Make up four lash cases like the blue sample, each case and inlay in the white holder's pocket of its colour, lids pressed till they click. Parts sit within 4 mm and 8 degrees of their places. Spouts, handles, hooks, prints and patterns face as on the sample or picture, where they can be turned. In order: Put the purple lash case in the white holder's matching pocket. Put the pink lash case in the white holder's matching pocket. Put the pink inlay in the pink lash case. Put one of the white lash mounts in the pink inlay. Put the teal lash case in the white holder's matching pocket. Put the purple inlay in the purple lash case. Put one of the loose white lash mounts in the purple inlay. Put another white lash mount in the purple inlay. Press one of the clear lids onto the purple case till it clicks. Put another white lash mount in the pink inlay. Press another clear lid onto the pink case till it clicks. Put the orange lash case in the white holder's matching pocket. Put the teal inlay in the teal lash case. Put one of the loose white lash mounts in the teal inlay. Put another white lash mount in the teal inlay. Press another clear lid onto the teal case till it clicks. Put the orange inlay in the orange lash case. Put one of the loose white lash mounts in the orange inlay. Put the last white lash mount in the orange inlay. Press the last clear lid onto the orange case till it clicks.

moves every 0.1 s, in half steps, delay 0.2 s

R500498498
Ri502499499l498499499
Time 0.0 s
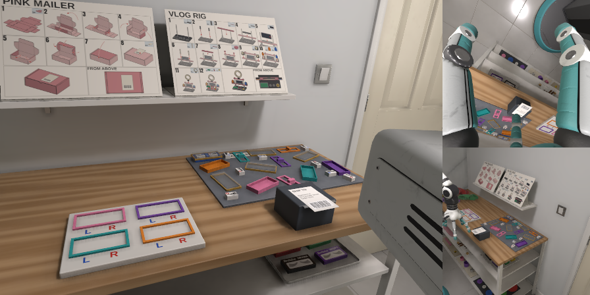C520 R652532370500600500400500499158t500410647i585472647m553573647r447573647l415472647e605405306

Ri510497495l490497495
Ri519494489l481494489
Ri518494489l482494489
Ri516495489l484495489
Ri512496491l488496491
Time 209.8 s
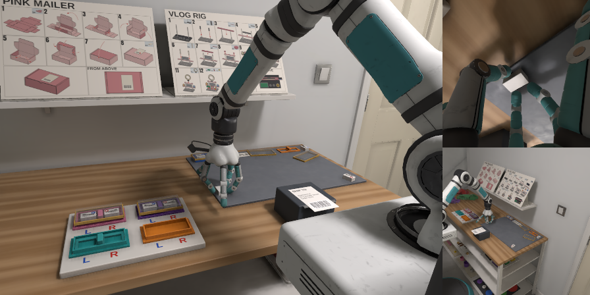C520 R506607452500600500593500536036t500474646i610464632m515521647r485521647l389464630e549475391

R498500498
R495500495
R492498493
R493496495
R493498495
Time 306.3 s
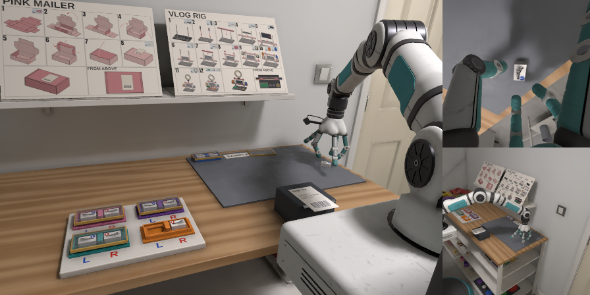C520 R609598514500600502597500526054t500465647i613463629m521528647r479528647l391465633e596498418

R501500504500426498500
R503502503500430500500
R501504504498444500500
R500508502498462500500
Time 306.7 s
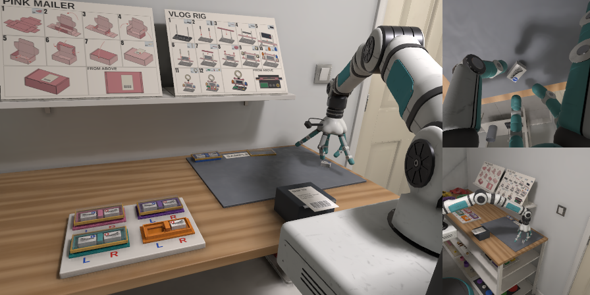C520 R609598515500600501568499573054t500465647i613463629m521528647r479528647l391465633e596501419

R500504500500480500500
hold
hold
hold
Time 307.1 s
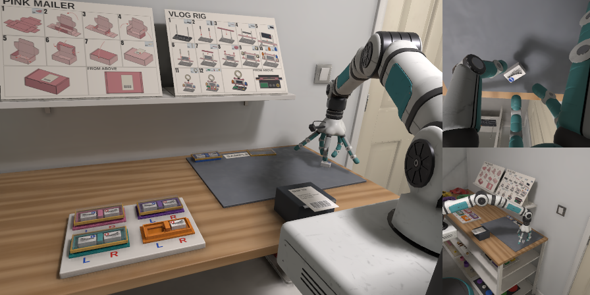C520 R609600516500600500548500588054t500465647i613463629m521528647r479528647l391465633e597503421

R501518496t500502500m499499500r501498500
R501534494t500506500m497496500r503495500
R501532494t500509500m495493500r505493500
R501516496t500511500m494491500r507491500
Rt500511500m493491500r507491500
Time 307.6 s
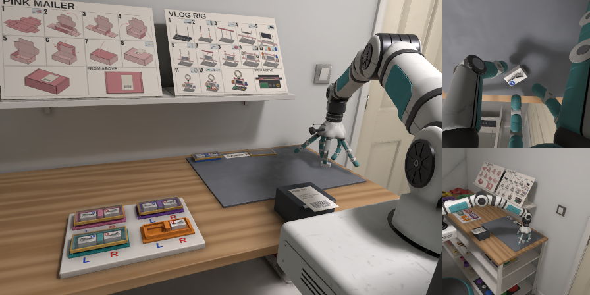C520 R609604516500600500548500588051t500467647i613463629m520527647r480527647l391465633e597505421

R500500498t500511500m493491500r507490500
Rt500506500m493491500r504495500
Rt500502499m496495499r504495499
Rt500505497i499501501m499498498r502497497l497499497
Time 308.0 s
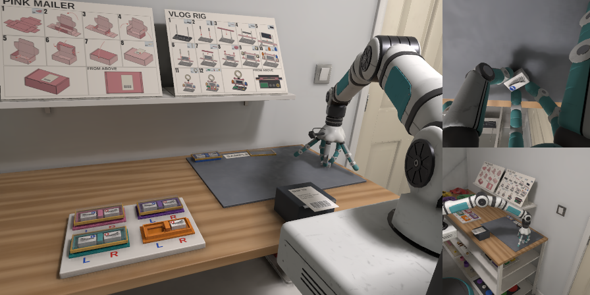C520 R610606515500600500548500588025t500480647i613463629m513518647r488517647l391465633e597505421

Ri497501503r502497497l499499499
R500496498i496502504r501497498l501500500
R500480498i495501504l501500501
R499460496i496501503m500497499r500496499
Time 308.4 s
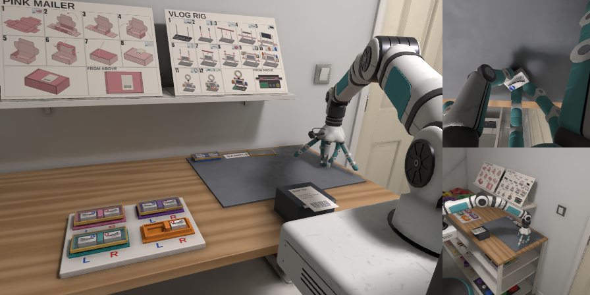C520 R609606515500600500548500588022t500481647i612464630m511516647r489515647l391465633e597506421

R489434488500498500500
R476420476500496500500i496501503l500500499
R447430452500490500500i495502504
R417454430500486500500
